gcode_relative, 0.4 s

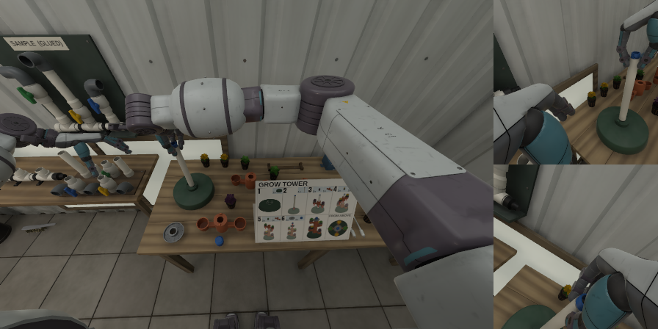R 628 267 330, -1 2 -100, 100 -2 -1, 16, tips 21 38 153, 31 75 154, 5 74 154. L 613 539 282, -21 -37 -90, -87 50 0, 119, tips 22 14 152, 30 -130 154, 6 -130 154. Base. Camera 132 -3 786, 66 -2 -75, -4 -100 0

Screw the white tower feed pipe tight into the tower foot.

T1 G91 G1 X0.4 Y-1.1 Z0.0 A-0.4 B-0.1 C-44.1 S0.9
